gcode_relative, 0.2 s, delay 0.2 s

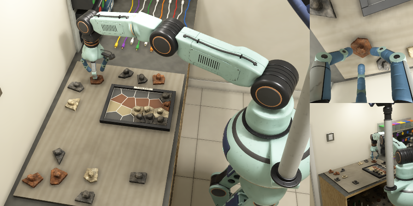R 664 -250 65, 1 0 -100, 72 70 1, 44, tips 0 -30 147, 26 15 146, -26 15 147. Base. Camera 222 876 1145, 11 -67 -73, -99 -17 1

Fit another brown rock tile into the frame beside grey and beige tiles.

G91 G1 X-1.8 Y0.8 Z-6.4 A-0.1 B0.5 C1.3 S34.3
M100 (thumb) 0.0 4.9 0.5
M100 (index) -4.1 -3.1 0.1
M100 (middle) 5.0 -3.2 0.2
